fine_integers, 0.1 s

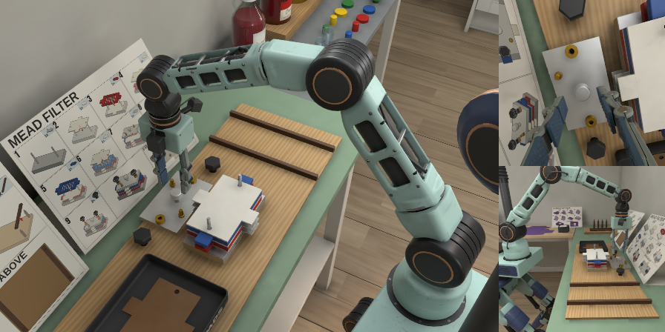R 594 105 894, 0 0 -100, -98 -19 0, 48. Base. Camera -52 665 1824, 42 -54 -73, -79 -62 1
59381,10454,89428,-24260,19960,-12,4782,0,0,0

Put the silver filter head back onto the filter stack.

59382,10455,88828,-24258,19954,-13,4781,2,-1,0
